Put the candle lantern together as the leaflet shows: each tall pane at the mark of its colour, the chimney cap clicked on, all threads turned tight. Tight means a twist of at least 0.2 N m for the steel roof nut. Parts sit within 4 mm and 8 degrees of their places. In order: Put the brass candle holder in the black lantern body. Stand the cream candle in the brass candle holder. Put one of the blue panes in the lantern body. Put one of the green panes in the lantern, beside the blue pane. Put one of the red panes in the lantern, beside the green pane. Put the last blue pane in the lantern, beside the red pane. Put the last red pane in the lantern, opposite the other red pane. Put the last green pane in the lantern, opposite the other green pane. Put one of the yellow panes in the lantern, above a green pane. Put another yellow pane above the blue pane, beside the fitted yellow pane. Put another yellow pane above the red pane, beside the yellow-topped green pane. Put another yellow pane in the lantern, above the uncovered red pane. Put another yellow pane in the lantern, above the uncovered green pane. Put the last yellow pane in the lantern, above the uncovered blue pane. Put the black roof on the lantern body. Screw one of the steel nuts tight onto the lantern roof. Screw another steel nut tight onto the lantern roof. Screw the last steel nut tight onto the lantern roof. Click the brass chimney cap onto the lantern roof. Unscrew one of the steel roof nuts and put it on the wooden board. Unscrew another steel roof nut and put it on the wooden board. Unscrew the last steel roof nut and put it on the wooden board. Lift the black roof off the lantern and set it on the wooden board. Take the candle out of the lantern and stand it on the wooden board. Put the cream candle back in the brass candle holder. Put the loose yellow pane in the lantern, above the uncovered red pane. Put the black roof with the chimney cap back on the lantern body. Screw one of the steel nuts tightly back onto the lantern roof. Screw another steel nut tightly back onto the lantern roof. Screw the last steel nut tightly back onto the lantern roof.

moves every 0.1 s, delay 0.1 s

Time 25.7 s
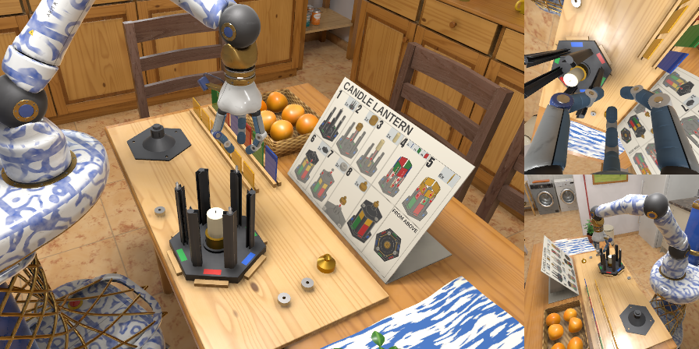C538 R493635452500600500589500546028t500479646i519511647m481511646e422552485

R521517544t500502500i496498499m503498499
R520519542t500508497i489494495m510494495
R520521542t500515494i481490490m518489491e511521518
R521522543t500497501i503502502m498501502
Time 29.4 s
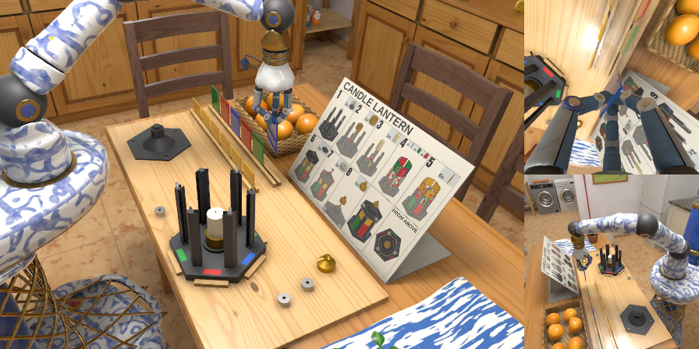C538 R509638485502600502594498534000t500490646i505504645m495504645e430567497

R491475466503515500500e495485486
R491479464503515499500e495487486
R491479464502516499500
R491479464502516500500
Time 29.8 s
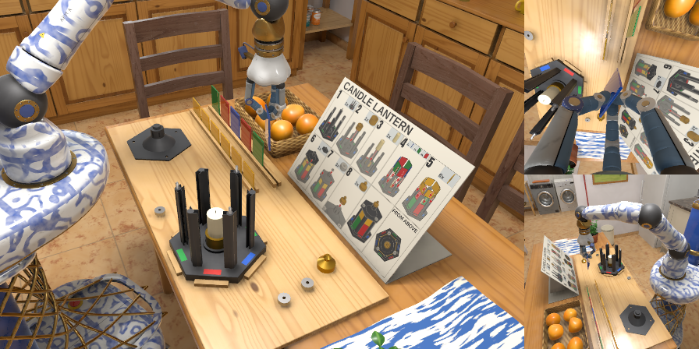C538 R506627470504600506599496511000t500490646i505504645m495504645e427560491

R491479464503515500500
R491480463503515500500
R490482463503515500500
R490486462503515501500
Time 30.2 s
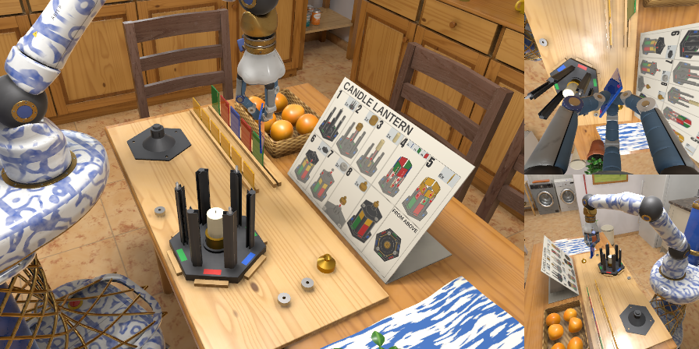C538 R502618454506599509599495487000t500490646i505504645m495504645e426555484

R490490460503515501500e505499485
R490494460503515500500e506500485
R489497459503515500500e507500483
R489498457503515501500
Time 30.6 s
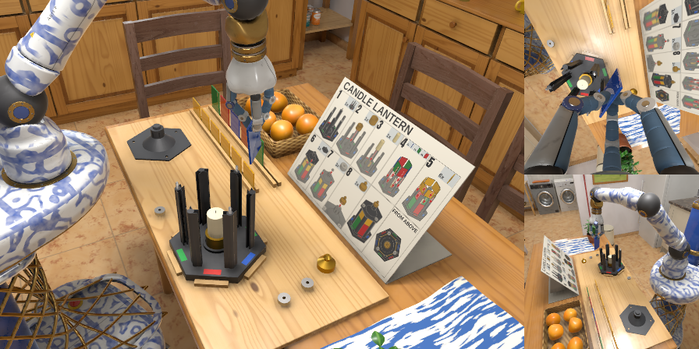C538 R498615436508599513594497465000t500490646i505504645m495504645e428554476

R489499455502514501500
R489505457502511501500
R490511464501507500500
R494514477500504500500
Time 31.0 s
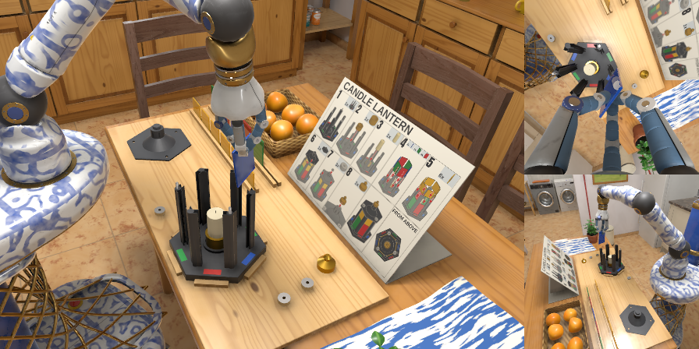C538 R494616417509598515585500448000t500491646i505504645m495504645e432555466

R497513491
R499508498
hold
hold
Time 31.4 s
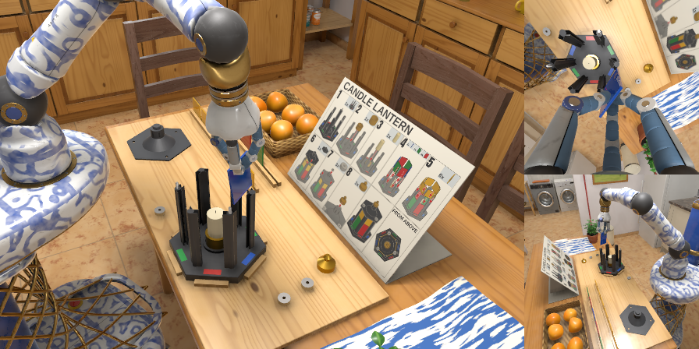C538 R493620413509598515584500446000t500491646i505504645m495504645e434556464

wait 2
R500501500
R499503501
R499505501
R499505501
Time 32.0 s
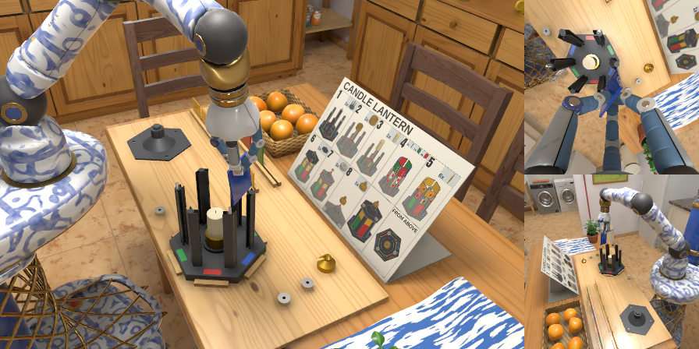C538 R493621413509598515584500446000t500491646i505504645m495504645e434556464

R500505501
R500505500e503504502
R499505499
R499505499
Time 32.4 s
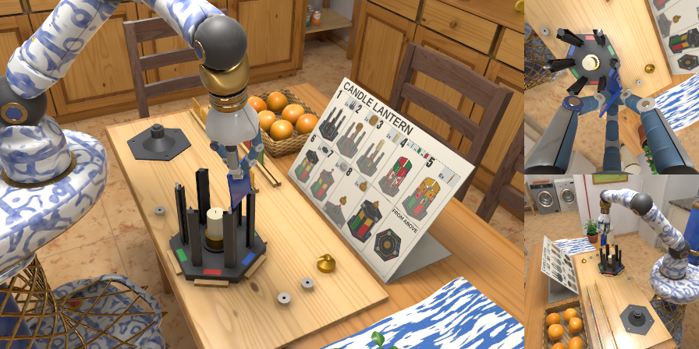C538 R493624413509598515584500446000t500491646i505504645m495504645e434557465

R498504498
R499504498
R500505500
R500505501
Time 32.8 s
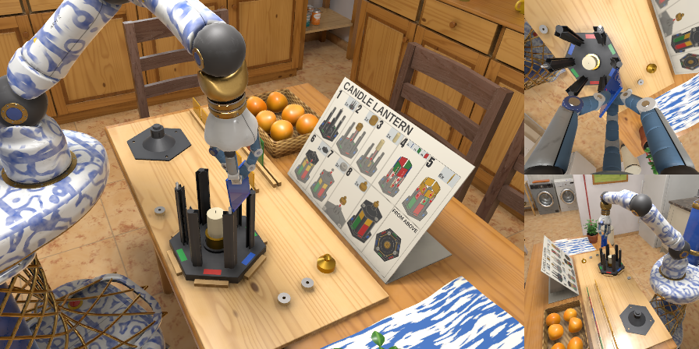C538 R492626412509598515584500446000t500491646i505504645m495504645e435557465

hold
hold
R500500501
R503502503496499503500
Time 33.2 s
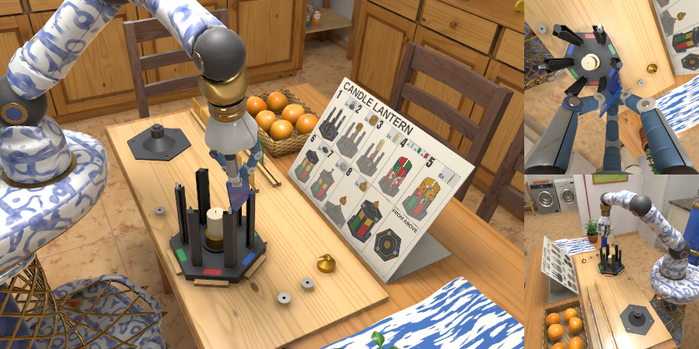C538 R492627413509598515584500446000t500491646i505504645m495504645e435558465

R505504506492499506500
R505507507491499506500
R504512506493499505500
R502519504496500503500
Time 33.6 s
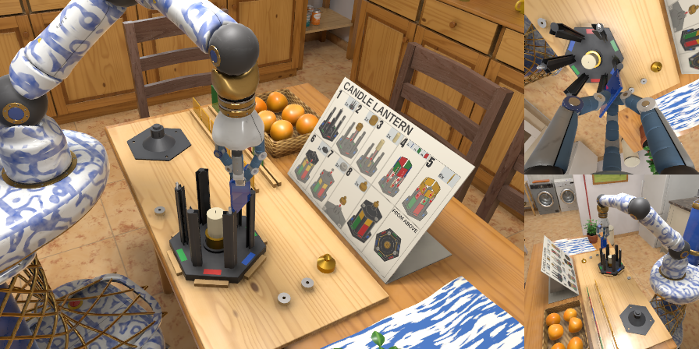C538 R494629415503600506585500447000t500491646i505504645m495504645e437560469

R501526501
R500537500e511514505
R499546500
R499548500499500500500
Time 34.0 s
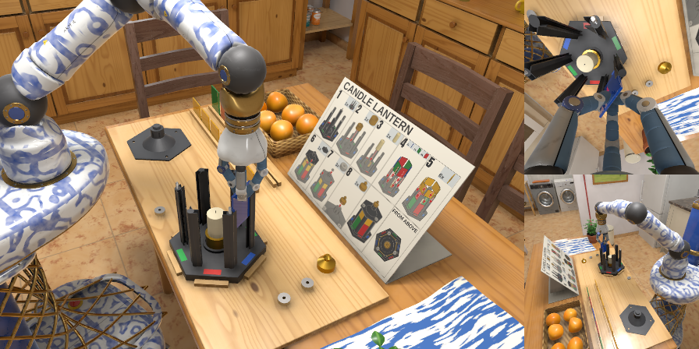C538 R494642415500600502585501447000t500491646i505504645m495504645e441565472

R499543500t500521487i476485480m524485479
R499531500t500507496i491494494m509494494
R499519500t500499500i501500500m499500500
R499508500t500499500i501500500m499500500
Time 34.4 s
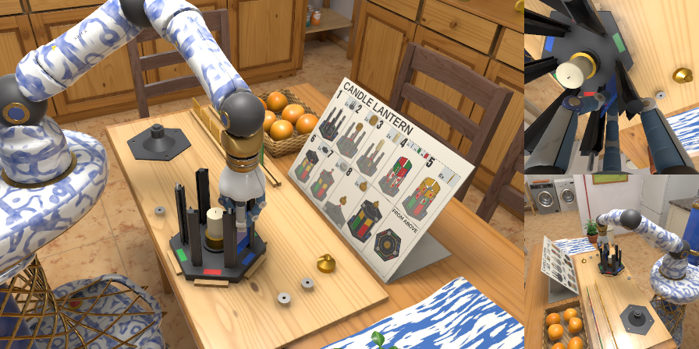C538 R495660415500600502585501447000t500490646i505505645m495505645e445571473

Rt500498500i501500500m499500500
Rt500498499i501500499m499500499
Rt500497499i502500499m498500499
Rt500498500i502500499m498500499
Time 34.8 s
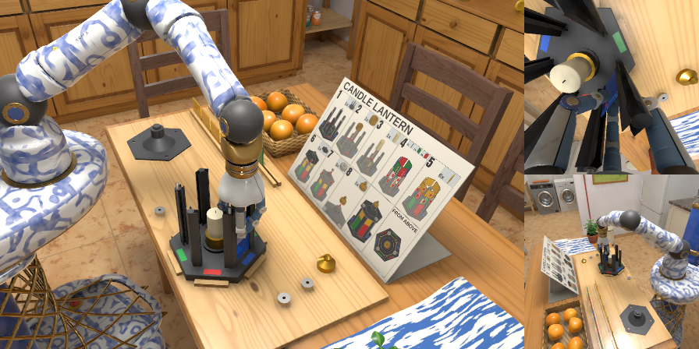C538 R494662415500600502585501447005t500488646i507507646m493506646e446572472

Ri503500499m497500499
R500493500t500494501i510503501m489504500
R500484500i512504501m488505500e497496502
R500473501i509504501m491504501e494492502
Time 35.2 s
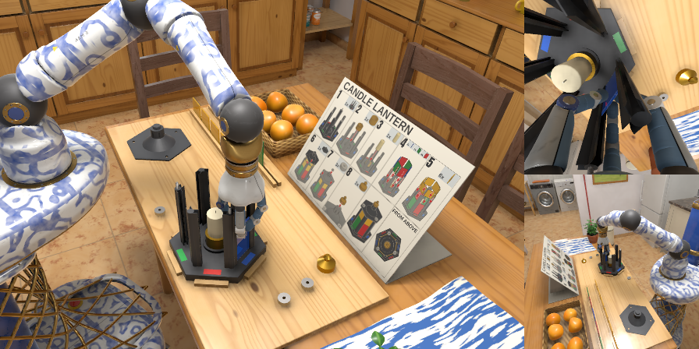C538 R494661415500600502585501447012t500485646i511508645m489507645e445572472

R501463500t500498500i503502501m497501501e491487500
R501454501t500499500e489484499
R501452504m501499501e488484500
R502459518500497500500e486485507
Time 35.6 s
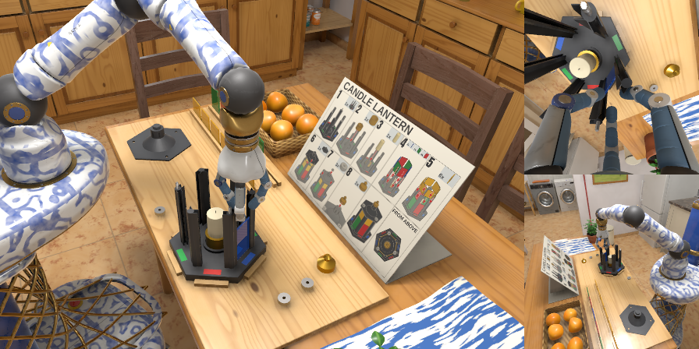C538 R495645416501600502585500447027t500480646i519511646m481511646e441566473

R503470533501494500500e484487516
R504485544500490501500
R505498548500486501500
R505504548500483500500
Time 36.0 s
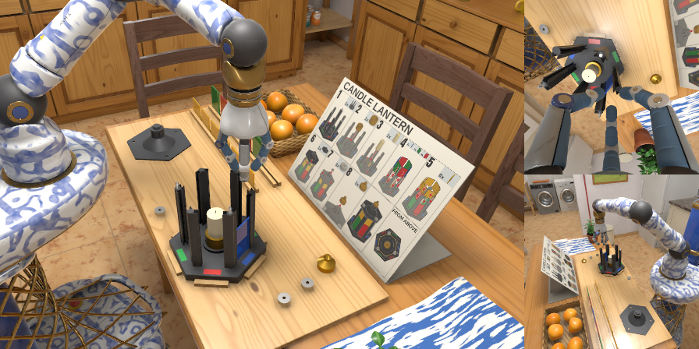C538 R495632428500600501589500455026t500479646i519511646m482510647e434560480

R505505547500482500500
R505507547500483500500
R505509546500483500500e490501519
R504511545500482500500e492503518
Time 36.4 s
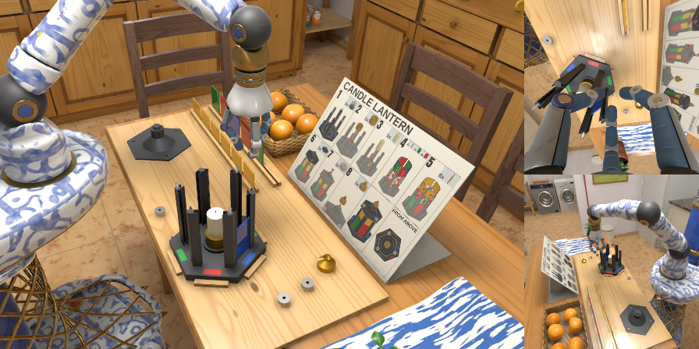C538 R497635450500600501598500479026t500479646i519511646m482510647e427558488

R504512545501482500500e493504516
R504513545501483500500
R504514545500483500500
R505514545500482500500
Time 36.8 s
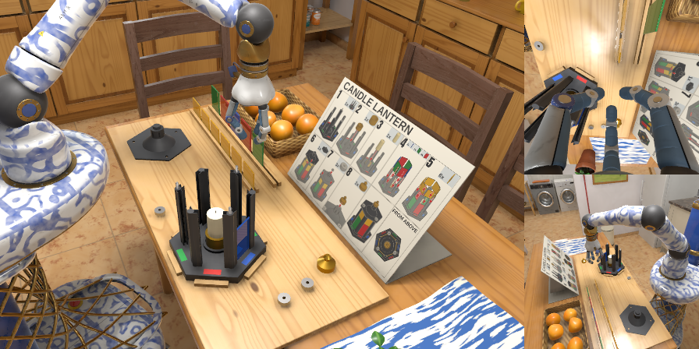C538 R498640470500600501600500506026t500479646i519511646m482510647e424560496

R504514544500482500500
R504514545500483500500
R504514546500484500500
R504517542500488499500e500514516
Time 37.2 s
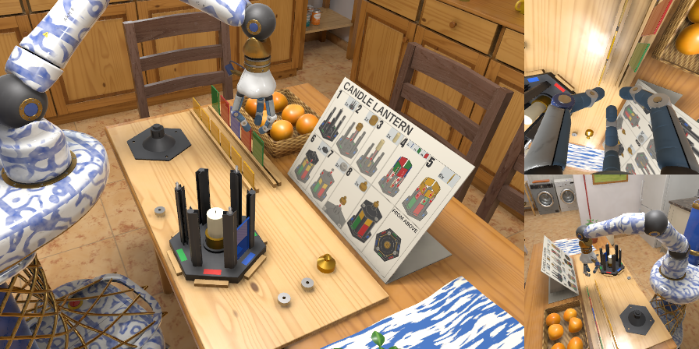C538 R499646490500600500594500533026t500479646i519511646m482510647e423563502

R504518536501493499500
R502517523501496500500
R501513511
R500507504
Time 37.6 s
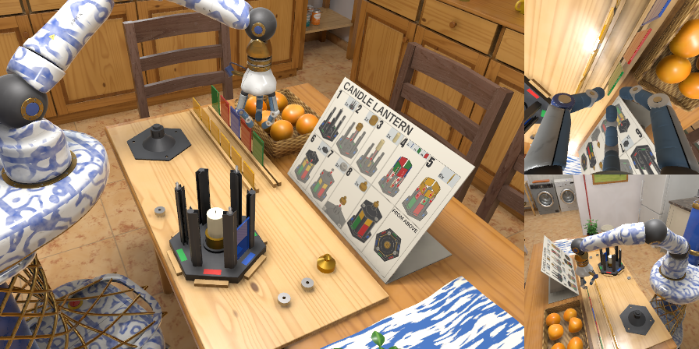C538 R500654506500600500589500545026t500479646i519511646m482510647e423569508

hold
R500500499
hold
hold
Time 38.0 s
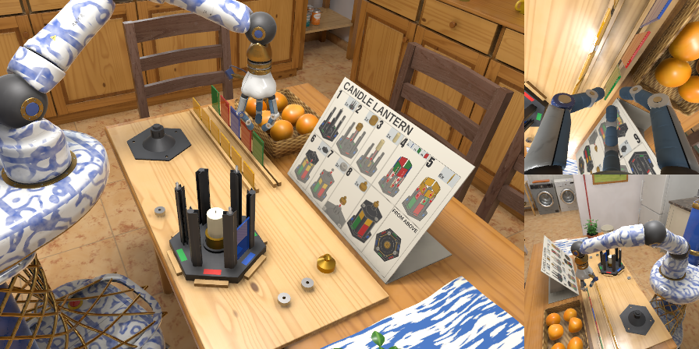C538 R501656507500600500589500545026t500479646i519511646m482510647e423570508

hold
R501505500t500504500i496498500m505498500
R502511501
R503519501t500504500i496498500m505497500
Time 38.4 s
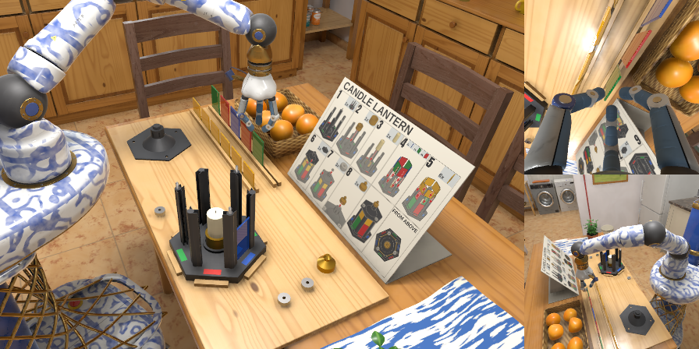C538 R501657507500600500589500545023t500481646i517510646m483510647e424570508

R503524500t500504500i496498500m505497500
R501521499t500504500i496498500m505497500
R500514500t500504500i496497500m505497500
Rt500504500i496497500m505497499
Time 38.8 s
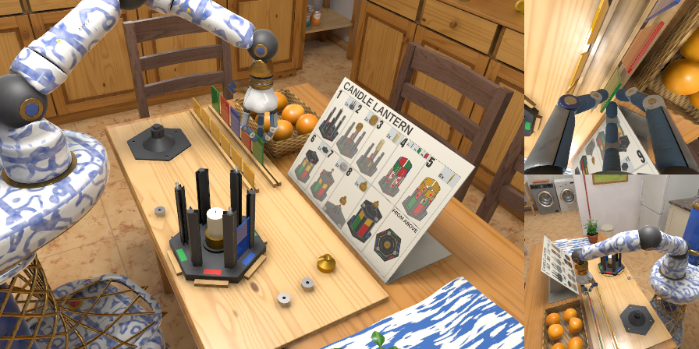C538 R502666507500600500589500545012t500486646i513508646m489506647e427574509

R500501500t500505500i496497500m505497499
R500500500t500499500i496498500m505497500
Ri499500500m505496500
Rt500512494i487492492m513491491
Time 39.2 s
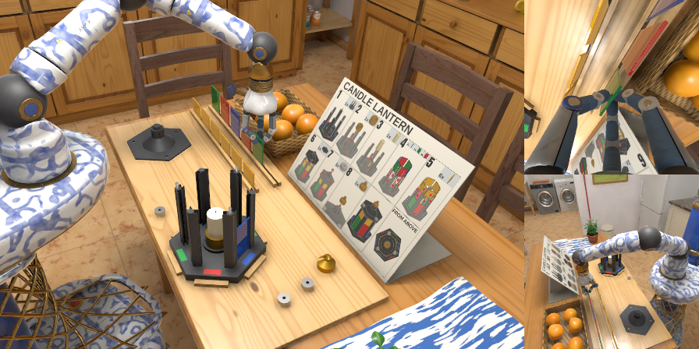C538 R502667507500600500589500545005t500487647i509506647m493505648e427575509

Rt500523487i476486480m524485478
Rt500530480i468481469m531481466
Rt500528481i470482471m530481468
R500498500i470482472m530481469
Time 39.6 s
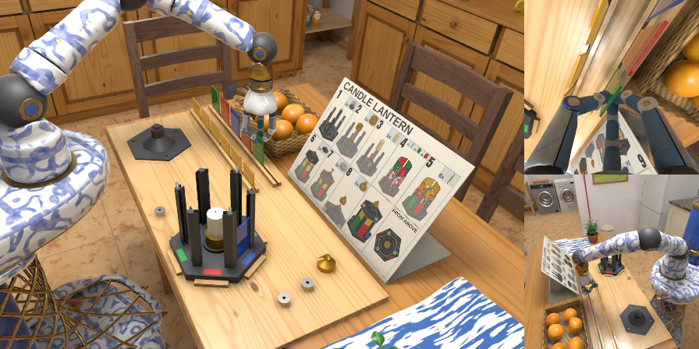C538 R502667507500600500589500545000t500490646i506504645m496504645e427575509

R500492500m530481470
R500484500e495495501
R500471500
R500460501
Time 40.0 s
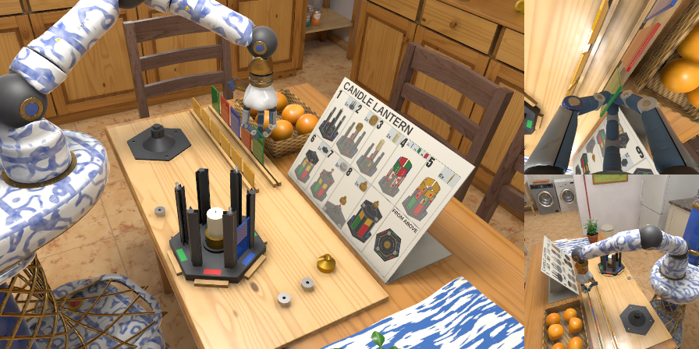C538 R502662507500600500589500545000t500490646i506504645m496504645e426574509

R500452497
R500450491501500501500
R498455478502500501500e496482484
R497463465502500502500
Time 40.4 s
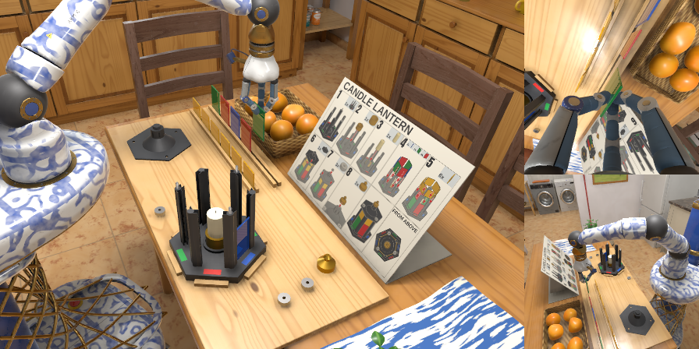C538 R502641504500600501589499545000t500491646i506504645m496504645e423566505

R496471456503500502500
R496477451503500502500
R495478450503499502500
R495479451503499502500
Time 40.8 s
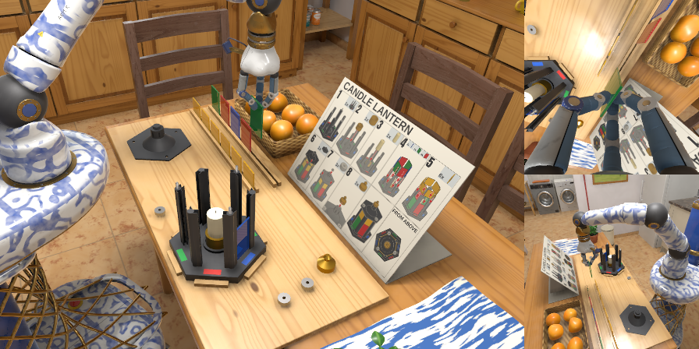C538 R500629484498600506589499546000t500491646i506504645m496504645e422558495

R496479451502500502500e507494477
R496479451502500502500e509497478
R496480450503500502500e510498475
R495481449503500502500e511499473
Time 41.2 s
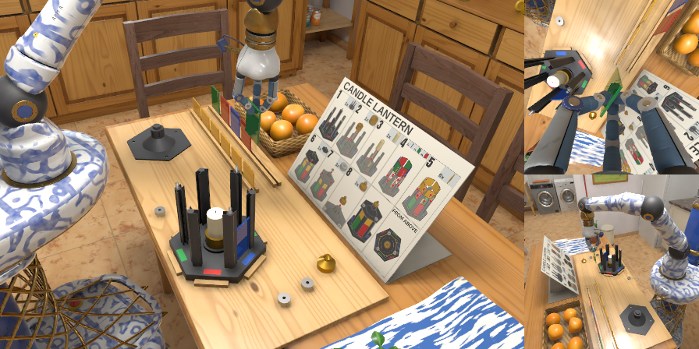C538 R499620462495599510589500546000t500491646i506504645m496504645e425554484

R495485448503500502500e512501472
R495491448502500502500e514504472
R496501452502500501500e513506475
R496509460
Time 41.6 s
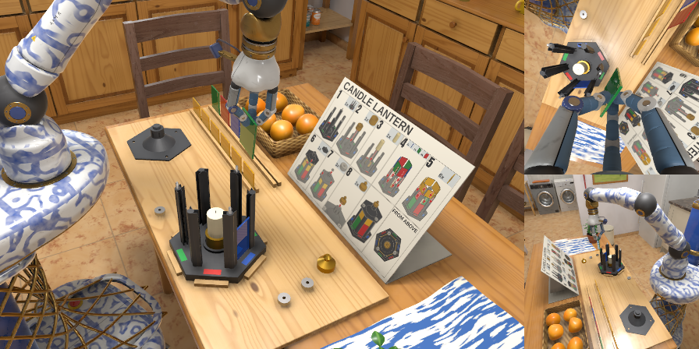C538 R497614439492599514589500546000t500491646i506504645m496504645e431555471

R497513475
R499514489
R500509497
hold
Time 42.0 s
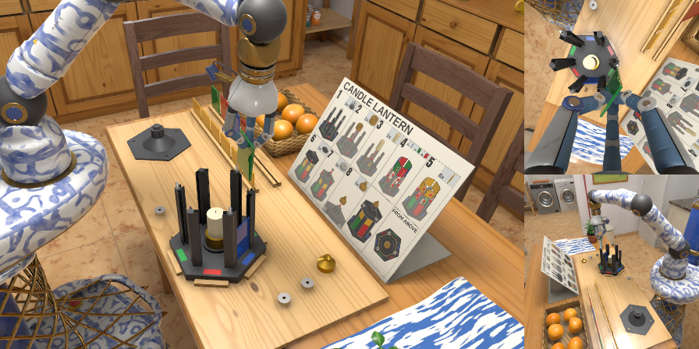C538 R496620430492599515589500546000t500491646i506504645m496504645e434557466

hold
hold
hold
R499501500
R499503500
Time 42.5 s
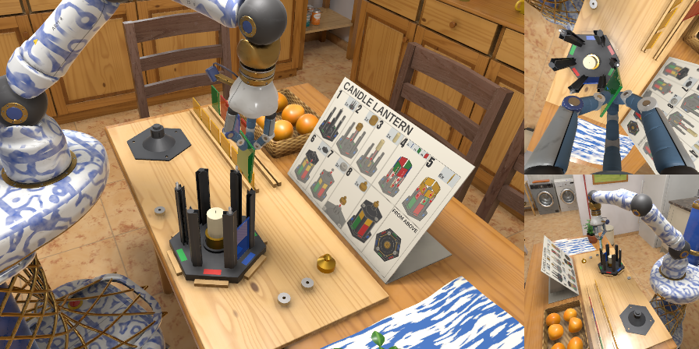C538 R496620430492599515589500546000t500491646i506504645m496504645e434557466

R500505499
R500505499
R500505500
R500505500
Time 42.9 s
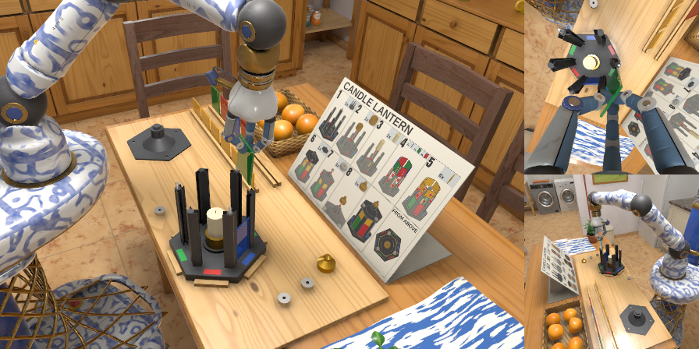C538 R496622430492599515589500546000t500491646i506504645m496504645e435557466

R500505499
R500505498
R501505498
R501505499
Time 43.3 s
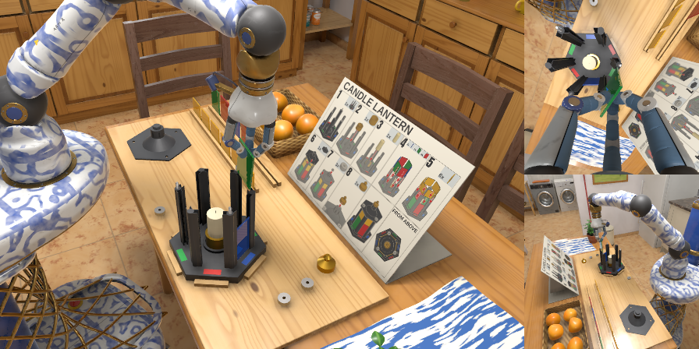C538 R496625429492599515589500546000t500491646i506504645m496504645e435558466

R500504500
R499504501
hold
hold
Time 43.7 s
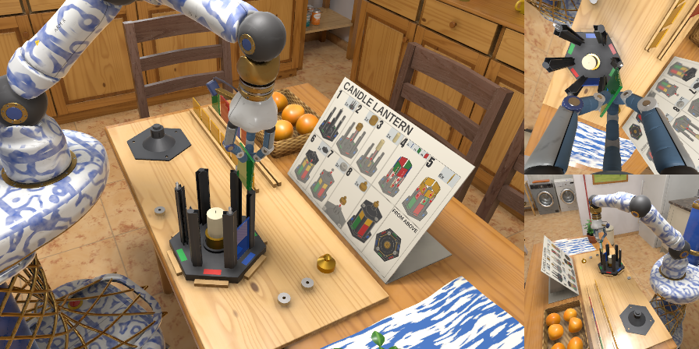C538 R496627429492599515589500546000t500491646i506504645m496504645e436558466

R499500501499500500500
R498501504495500498500
R496503507491501496500
R495507508490501496500
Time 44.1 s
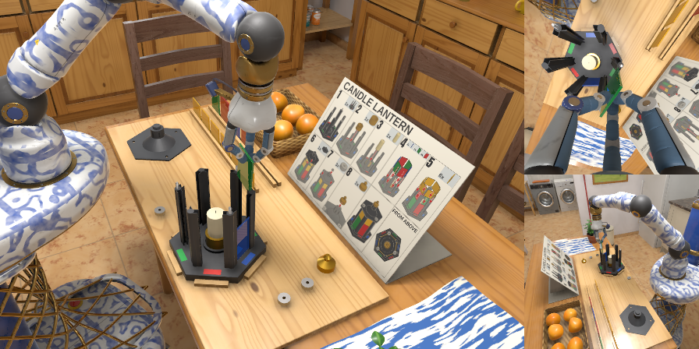C538 R496628430494599512589500546000t500491646i506504645m496504645e434557468

R497512507491501497500e490497522
R498519504495501498500e498503516
R499526502
R499537500
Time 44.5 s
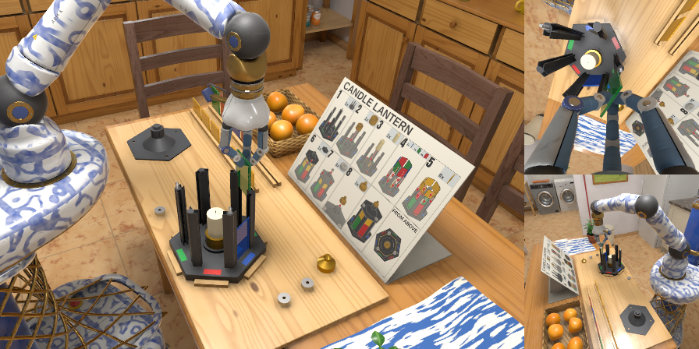C538 R495633432499600500590500544000t500491646i506504645m496504645e430555476

R499546500
R499548500
R498544500t500521487i476485481m524484479
R498532500t500507496i491495494m509494494e511513503
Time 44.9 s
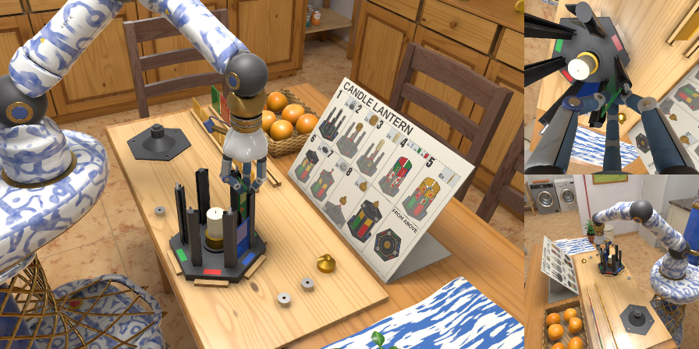C538 R495652432499600500590500544000t500491645i506505645m496505645e435561477

R498520500t500499500i501500500m499500500
R499509500t500498500i501500500m499500500
R499503500t500498500i502500500
Rt500498500m499500499
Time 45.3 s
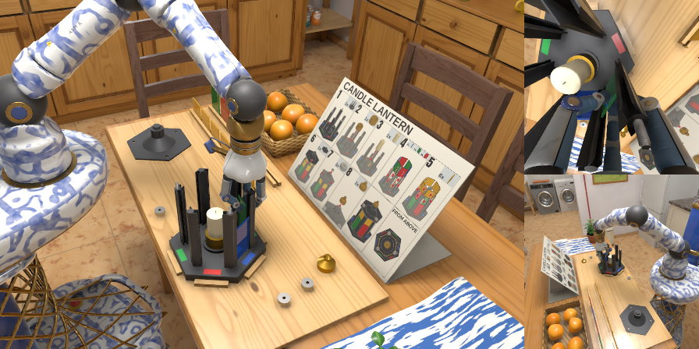C538 R495662432500600500590500545004t500489646i508507645m494507647e439565478

Rt500497500i502500499m498500499
Rt500499500m498500499
R499498499i502499499m498499499
R500492499t500494500i509502500m489503499
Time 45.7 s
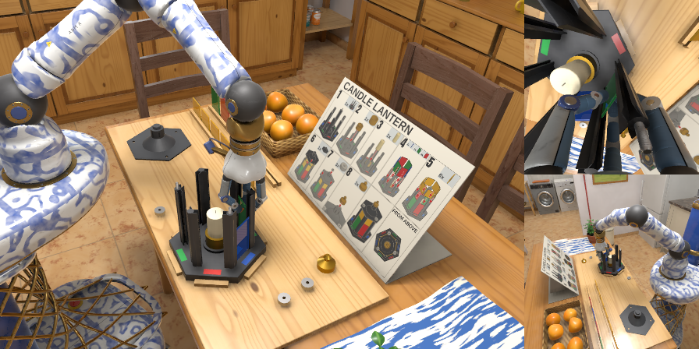C538 R495662432500600500590500545008t500486646i509508645m493508646e439565478

R500484500t500493501i511503501m486503500
R500471501i511503501m486503500
R500460501i505502501m494502501
R501453501t500498500i501500501m499500501
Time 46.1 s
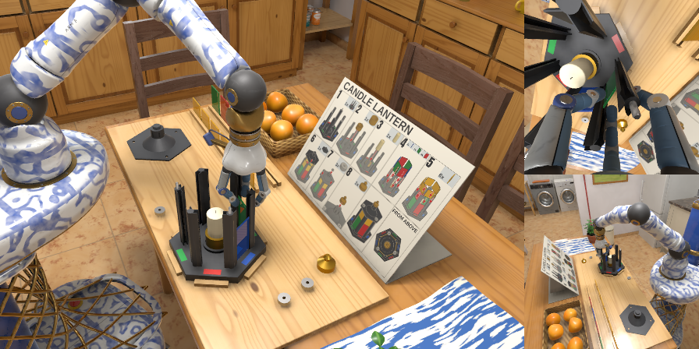C538 R495655432500600500590500544026t500481646i519511646m481511645e436562478

R501451506t500499500m502499501e485487502
R501461521i498499501
R501477538m502499500
R500493548
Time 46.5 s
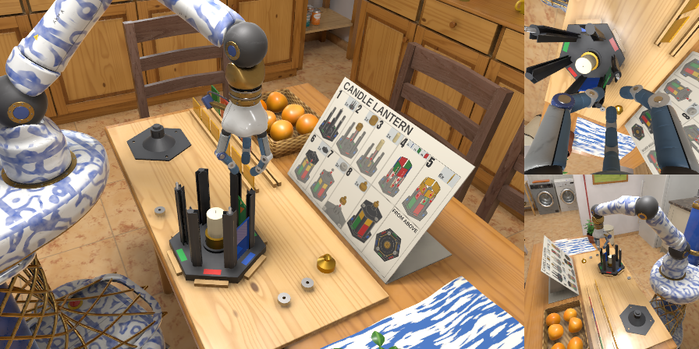C538 R495635436500600500590500544028t500479647i520511647m480511646e429555479

R500505551m501500500
R500510552
R500512553500499500500e489504525
R499512552e490506525
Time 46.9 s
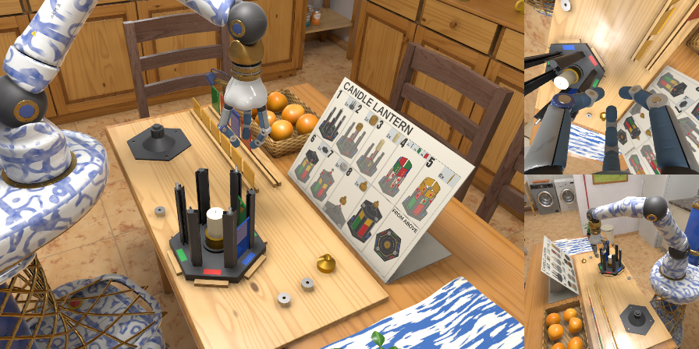C538 R494636458499600500590500544026t500479647i519510647m481510646e422554488

R499512552
R500513552
R500512552
R500512551
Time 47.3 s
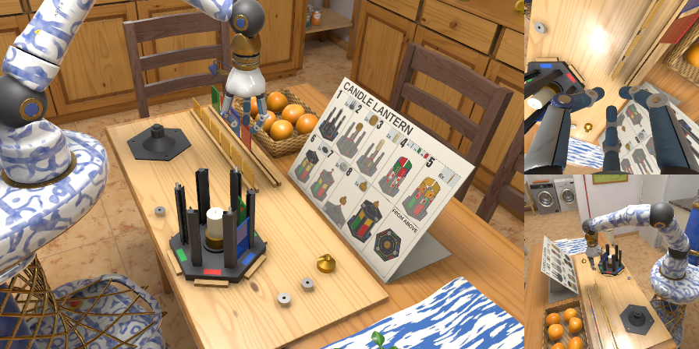C538 R493641482499600500589501545026t500479647i519510647m482511646e418557498

R500512551
R500513552e495514522
R500513552e495516522
R500515546500500499500e497516518
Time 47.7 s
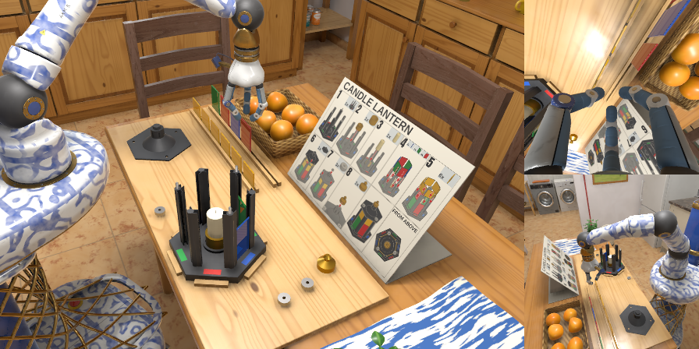C538 R492647505499600500589501545026t500479647i519510647m482511646e415562507

R500516538e498515515
R500515526
R500514512
R500508504
